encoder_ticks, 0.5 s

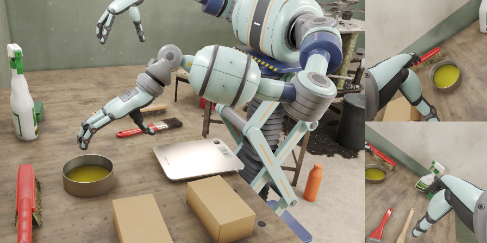R joints 107 14 -86 87 -110 88 -108, 598 23 282, 0 0 -100, 100 0 0, 96, tips 15 -12 123, 21 106 124, 4 106 125, -13 107 122. L joints 72 49 -62 84 52 -70 37, 691 334 127, 5 2 -100, -99 -8 -5, 96, tips 15 36 106, 21 -130 107, 4 -131 108, -13 -131 104. Torso joints 411. Camera 858 1012 532, -39 -81 -45, -91 40 7
3271,2209,1072,3037,800,3051,824,96,15,-12,123,21,106,124,4,106,125,-13,107,122,2870,2604,1344,3007,2642,1251,2472,96,15,36,106,21,-130,107,4,-131,108,-13,-131,104,411

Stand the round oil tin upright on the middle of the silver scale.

3270,2209,1072,3036,801,3050,823,96,15,-12,123,21,106,124,4,106,125,-13,107,122,2883,2528,1336,2913,2620,1269,2457,96,15,36,107,21,-130,107,4,-131,108,-13,-131,104,411
